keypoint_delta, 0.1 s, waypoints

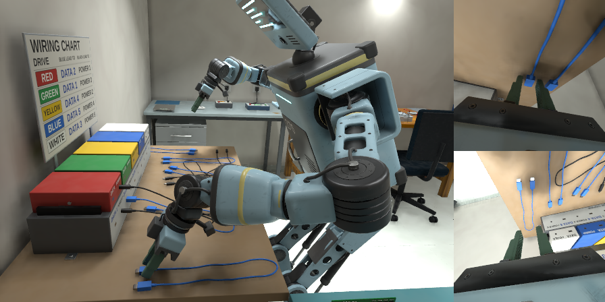R -135 276 1327, -50 86 -6, 11 0 -99, 28. L -152 471 532, -49 86 -10, 19 0 -98, 28. Base. Camera 1288, 2 34 94, 100 -5 0

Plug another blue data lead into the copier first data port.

R499500499502500500502500500 L499502500494501528505500474 B500500500
